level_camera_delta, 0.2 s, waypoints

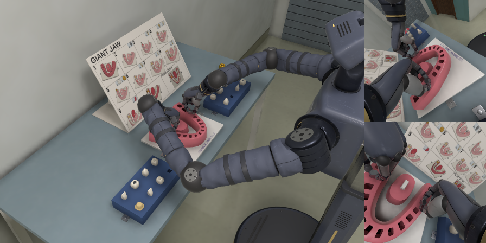R 43 948 1100, 0 100 -1, -83 0 55, 4, tips 15 34 124, 16 61 125, 7 44 64, -10 41 57, -22 41 52. L -37 946 974, 0 100 0, -62 0 -78, 4, tips 15 -33 124, 16 -61 125, 6 -44 64, -10 -41 57, -22 -41 52. Base. Camera 1020, 0 68 74, 100 -1 0

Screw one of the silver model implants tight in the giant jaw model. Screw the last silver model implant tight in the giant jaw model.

R500499501501530500496t500502500i500499500m500500501r500500500l500500501 L500499500500529500496t500498500i500502500m500500501r500500501l500501501 B500500500
